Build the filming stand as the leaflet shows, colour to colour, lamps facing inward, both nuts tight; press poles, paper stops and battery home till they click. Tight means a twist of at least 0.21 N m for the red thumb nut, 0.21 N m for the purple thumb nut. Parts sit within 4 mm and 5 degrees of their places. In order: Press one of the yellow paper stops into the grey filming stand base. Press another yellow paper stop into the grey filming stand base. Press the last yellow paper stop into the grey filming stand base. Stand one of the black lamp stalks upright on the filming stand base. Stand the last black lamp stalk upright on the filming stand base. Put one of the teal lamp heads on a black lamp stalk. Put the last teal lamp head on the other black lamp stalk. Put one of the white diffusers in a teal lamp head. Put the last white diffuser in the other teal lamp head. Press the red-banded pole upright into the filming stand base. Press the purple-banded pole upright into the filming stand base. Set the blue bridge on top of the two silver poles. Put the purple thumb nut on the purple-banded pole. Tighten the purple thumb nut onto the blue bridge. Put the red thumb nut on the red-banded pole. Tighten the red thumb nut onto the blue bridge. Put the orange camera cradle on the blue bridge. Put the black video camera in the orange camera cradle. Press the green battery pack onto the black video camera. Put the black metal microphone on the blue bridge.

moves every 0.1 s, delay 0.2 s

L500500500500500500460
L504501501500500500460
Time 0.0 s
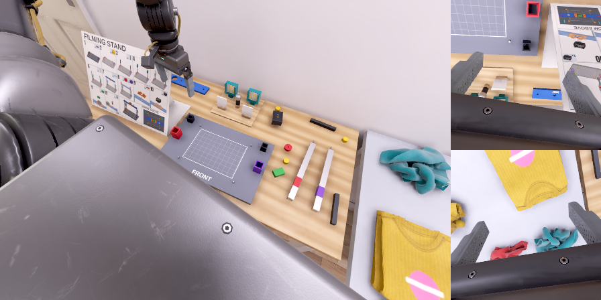C559 R640583250500600500420500560110e637501190 L461607375500600500420500559110e406523356

L511502503501501500460
L521505506501502499460
L531508509502503498460
L540511511502504498462
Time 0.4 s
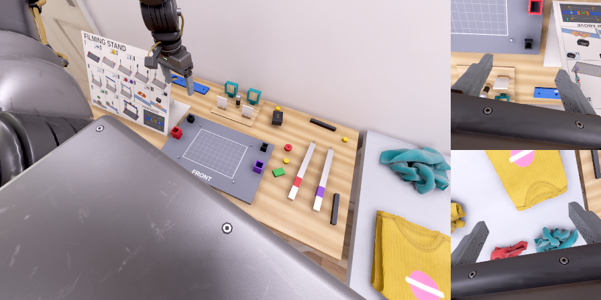C559 R640583250500600500420500560110e637501190 L464608376500600501420500560079e408522357

L547513513503504498500
L551516514503505498500e545507517
L553517514503505497500
L554517514503505497500
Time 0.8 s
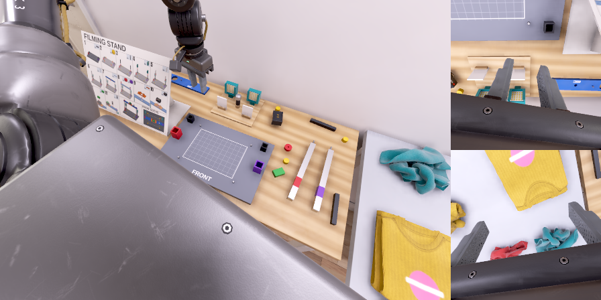C559 R640583250500600500420500560110e637501190 L481613381502600503423500564033e422522363

L553516515503505497500
L553517515503505497500
L553518515503505496500
L552519515503505496500
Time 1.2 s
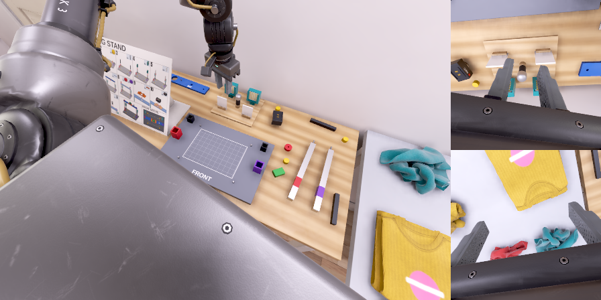C559 R640583250500600500420500560110e637501190 L502620386506600507428500570033e441525368

L552519515503505497500e548513500
L552519514503505497500e549513497
L552520514504505497500
L551522515503505497500
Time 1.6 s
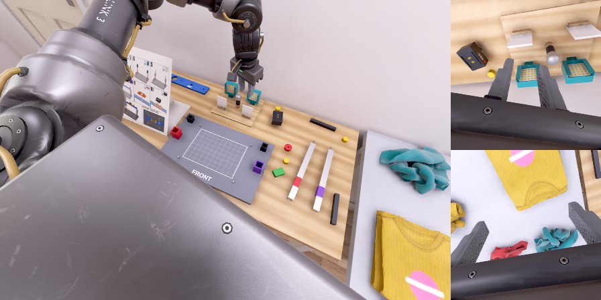C559 R640583250500600500420500560110e637501190 L524628392511599509433500574033e461532369

L550523515503505497500
L548525514503504496500
L546527513503504496500
L540528512503504497500
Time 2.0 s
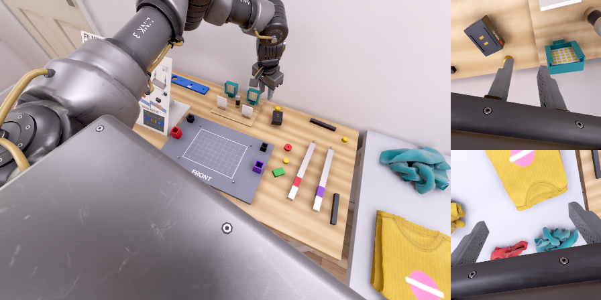C559 R640583250500600500420500560110e637501190 L544637398515598512438500579033e481540366

L530527510503504498500
L519523507502503498500
L509517505502502498500
L503510502
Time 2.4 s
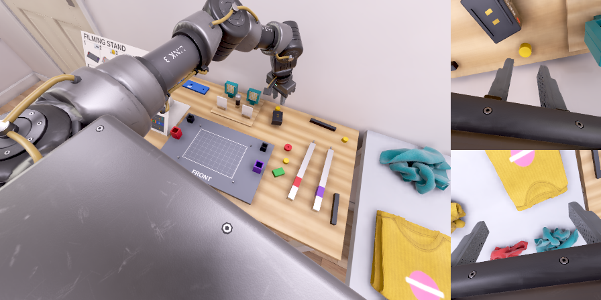C559 R640583250500600500420500560110e636501190 L559648401520597514443500582033e498554359

L501504501
hold
hold
hold
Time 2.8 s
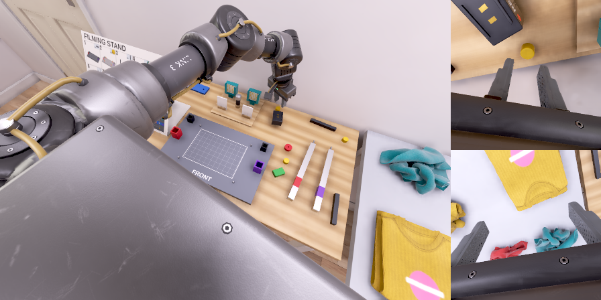C559 R640583250500600500420500560110e637501190 L561652402521597515444500583033e501559357

L500506501
L500513501
L500519500
L500520500
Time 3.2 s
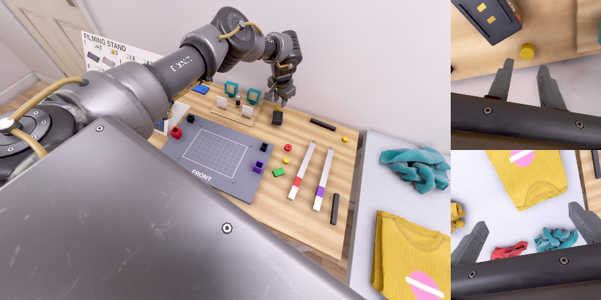C559 R640583250500600500420500560110e637501190 L561653402521597515444500583033e501559356

L500518500
L499512500500500500467
L500505500
hold
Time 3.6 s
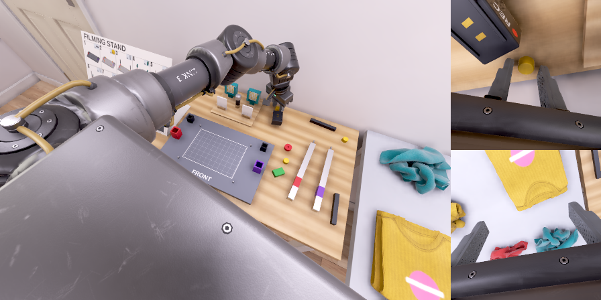C559 R640583250500600500420500560110e637501190 L561661402521597515444500583033e504567353

hold
hold
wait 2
L500493500
L499484499
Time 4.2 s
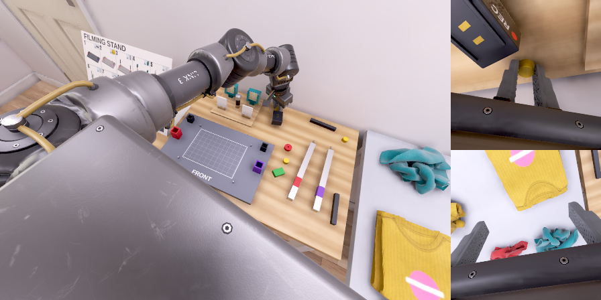C559 R640583250500600500420500560110e637501190 L561662402521597515444500583021e504568353

L497472496500502500500
L493465490499504500500
L485465481499505500500
L476471472499506500500
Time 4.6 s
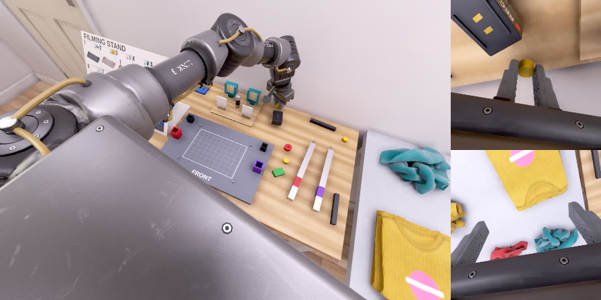C559 R640583250500600500420500560110e636501190 L561654401522597515445500584021e501562356

L467481464500506500500e451471522
Re500498500 L461491459500506500500e451479518
L459498457499506500500e456486513
L458501457499507500500
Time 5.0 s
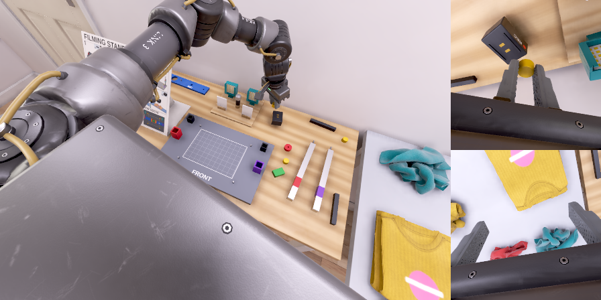C559 R640584250500600500420500560110e637501190 L548644387523596513453499588021e479547367

L457501458499507501500
L455501459499506501500
L453500461499506500500e460497504
L451501464499507500500e461496502
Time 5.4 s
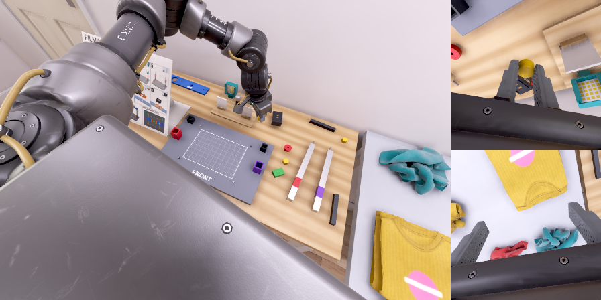C559 R640584250500600500420500560110e637501190 L533644373524597511460500592021e466545370

L449501467499507501500e459500501
L449500470499506501500e457501499
L447501472499506500500e450509497
L445502475500506500500e442515493
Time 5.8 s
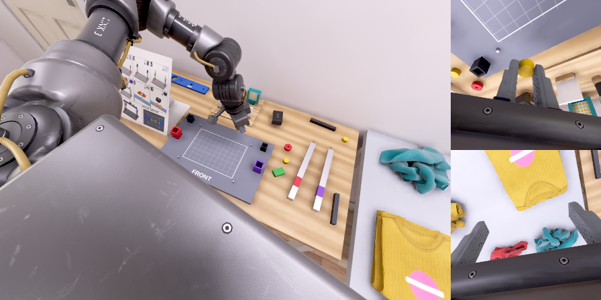C559 R640583250500600500420500560110e637501190 L511644357525597508470500595021e445544371

L445500478500507500500
L444500480500507500500
L443500481499506500500
L444500482500506500500
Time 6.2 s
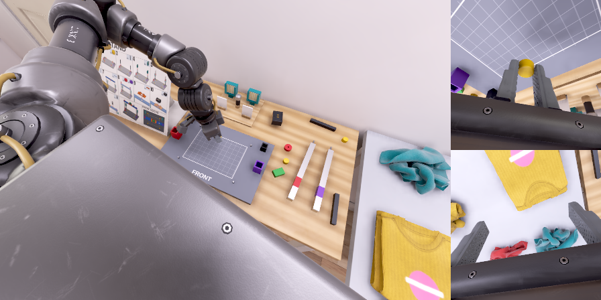C559 R640583250500600500420500560110e637501190 L489644348526597506479500598021e421548367

L445502482500506501500
L447505482500506501500
L456511484500505500500
L466516488500505500500
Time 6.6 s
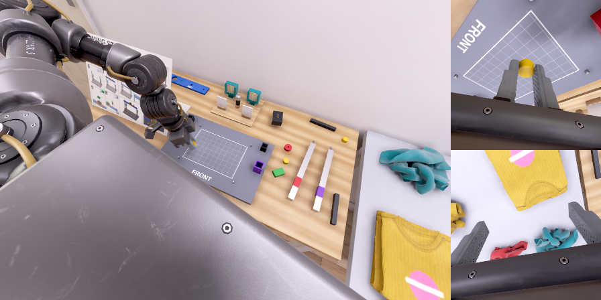C559 R640583250500600500420500560110e637501190 L467644341526597503487500599021e394551353

L479517493
L489514497500502501500
L496508499500501500500
hold
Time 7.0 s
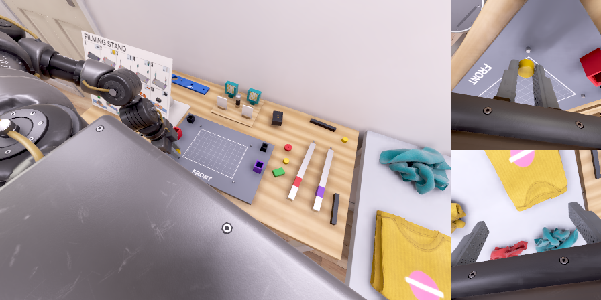C559 R640583250500600500420500560110e637501190 L456651337526597502492500600021e384554344

hold
hold
L500501500
L500503501
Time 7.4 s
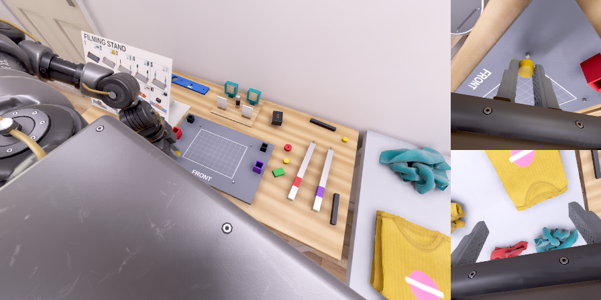C559 R640583250500600500420500560110e637501190 L456651337526597502493500600021e384554343

L500506500
L500506500
L500506500
L500506500
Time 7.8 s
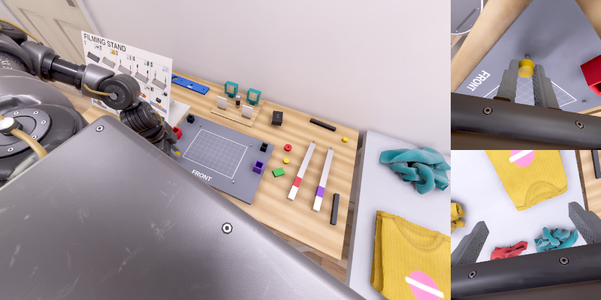C559 R640583250500600500420500560110e637501190 L456653337526597502492500600021e384554344

L500506500e500504500
L500506500e500506499
L499506500
L500506500
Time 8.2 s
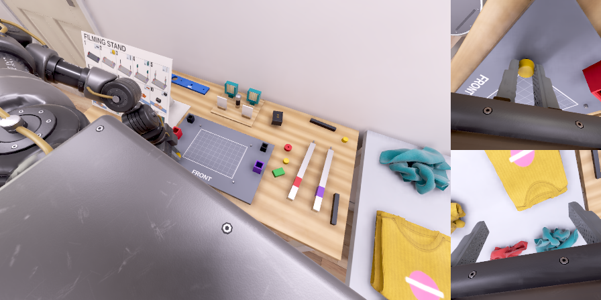C559 R640583250500600500420500560110e637500190 L456655337526597502493500600021e385555344

L500506500
L500506500
L500506500
L500507500
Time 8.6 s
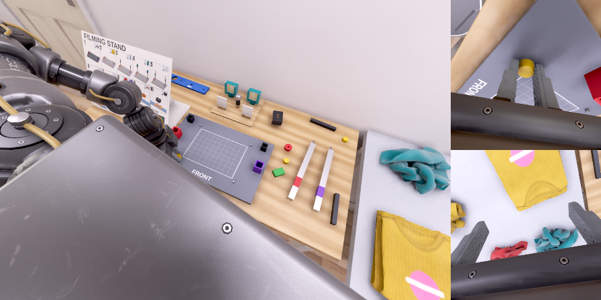C559 R640583250500600500420500560110e636500190 L456657337526597502493500600021e385557345

L500508500
hold
hold
L500504500
L499500500499500501513
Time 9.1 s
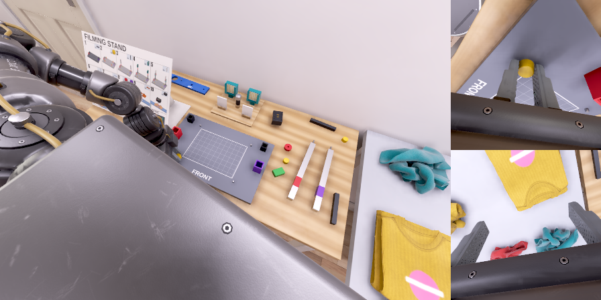C559 R640583250500600500420500560110e636501190 L456657338526596502493499600021e385557345

L499499500
hold
L500499500
L500498500
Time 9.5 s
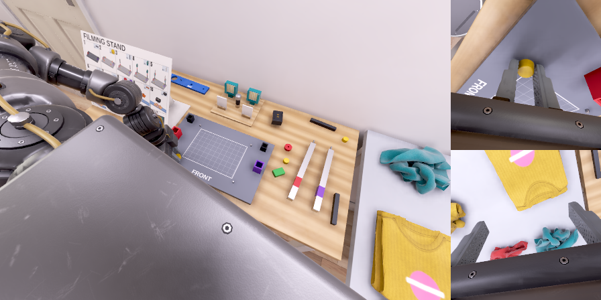C559 R640583250500600500420500560110e636500190 L456657337526597502493500600034e385556344

L500492500
L499486500
L493485501500500501500
L484489502500500503500
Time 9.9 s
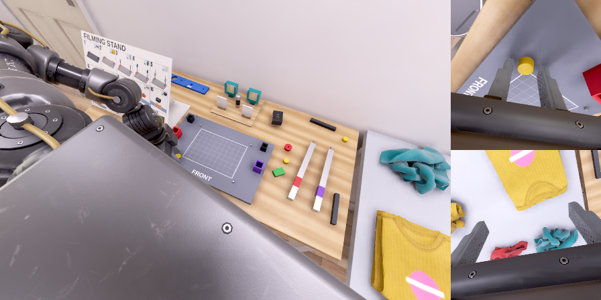C559 R640583250500600500420500560110e636500190 L456654337526597502493500600034e384555343

L469494504500500506500
L457498506499500509500
L447500509499500511500
L443501509499500511500
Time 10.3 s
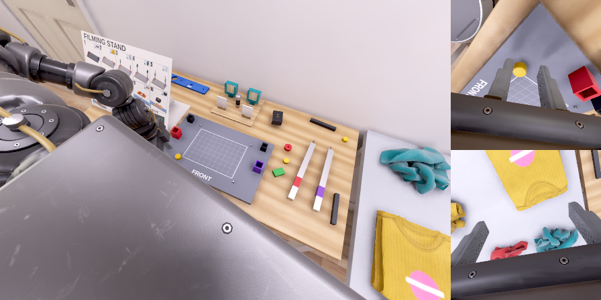C559 R640583250500600500420500560110e636500190 L447651339520598502493500600034e380554339

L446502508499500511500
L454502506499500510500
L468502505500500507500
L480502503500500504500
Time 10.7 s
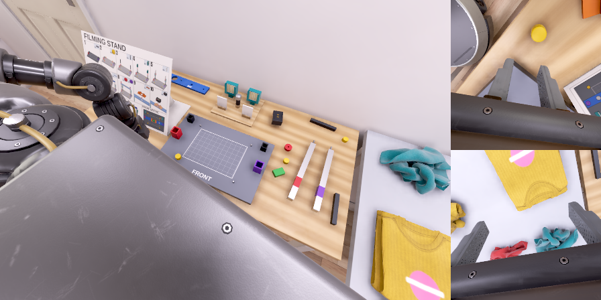C559 R640583250500600500420500560110e637500190 L426651342506600500492500600034e372551329

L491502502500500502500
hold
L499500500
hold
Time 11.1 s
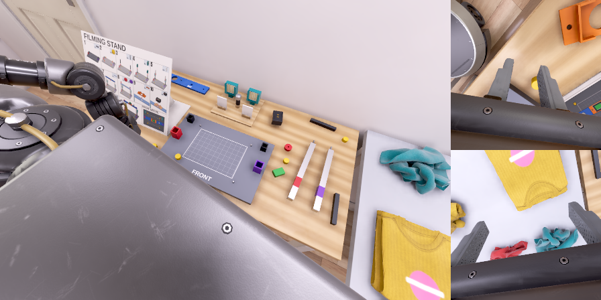C559 R640583250500600500420500560110e637500190 L418652343500600500493500600034e369550325

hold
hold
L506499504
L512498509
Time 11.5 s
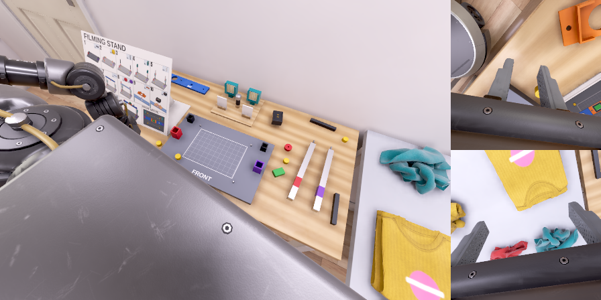C559 R640583250500600500420500560110e637500190 L418652343500600500493500600034e369550325

L519498516
L524499519
L527500521
L525501520
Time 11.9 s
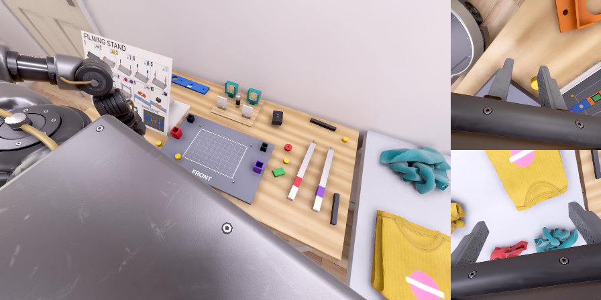C559 R640583250500600500420500560110e637500190 L425651348500600500492500600034e374551333

L519502515
L513502509
L506501504
hold
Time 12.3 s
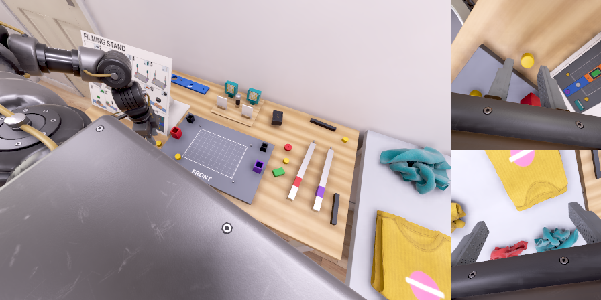C559 R640583250500600500420500560110e636500190 L432652354500600500492500600034e380553340

hold
L499506500
L499513500
L499519500
L499521500
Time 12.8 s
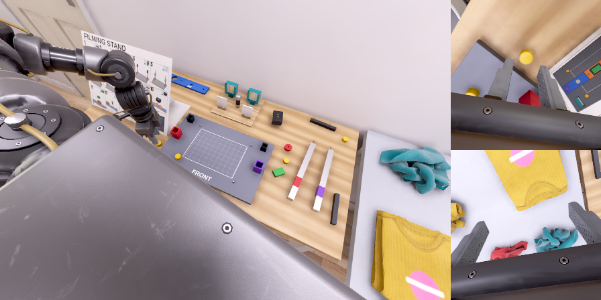C559 R640583250500600500420500560110e637500190 L433654355500600500493500600034e383554342

L499518500e506502507
L500512499501500500466
L501505500501500500500
hold
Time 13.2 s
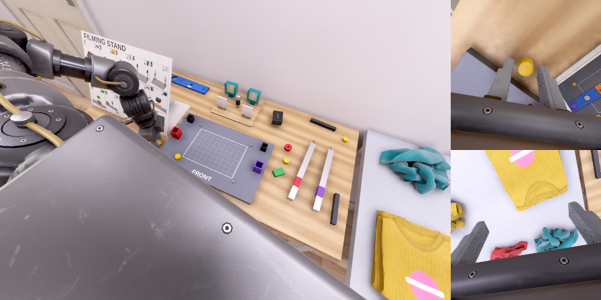C559 R640583250500600500420500560110e637500190 L433661355500600499492501600034e384555344

hold
L500499501
hold
hold
